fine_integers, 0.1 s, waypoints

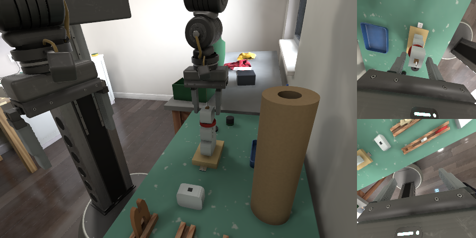R 416 -258 252, 0 0 -100, 0 -100 0, 110. L 478 75 168, 0 0 -100, -97 -23 0, 53. Base. Camera 727 -376 422, -55 69 -48, 81 57 -10
41591,-25827,25155,-31415,-11,19,11000,47758,7517,16790,-24602,19509,84,5264,0,0,0

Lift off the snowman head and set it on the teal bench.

41542,-25830,25153,-31413,-10,14,11000,47758,7517,15390,-24605,19504,-24,5264,69,0,-3
